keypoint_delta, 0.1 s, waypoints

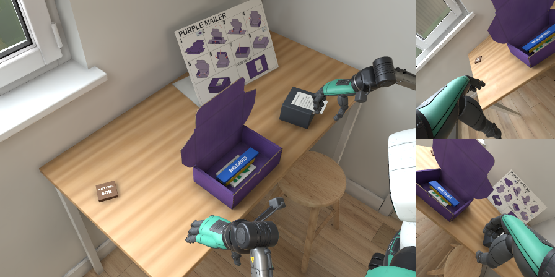R 371 824 883, -1 100 0, -82 -1 58, 44, tips 15 18 124, 21 76 125, 4 77 125, -12 77 121, -27 79 109. L 27 857 453, 0 100 0, 75 0 -66, 96, tips 15 12 123, 21 -106 124, 4 -106 125, -12 -106 121, -28 -104 102. Base. Camera 1014, 0 73 68, 100 0 0

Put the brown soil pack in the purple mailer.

R496501499506499497499500503t500500500i500501500m500499499r500500500l500500500 L496502499501500500501501500t500500501i500500500m500500501r500500500l501499499 B545535480
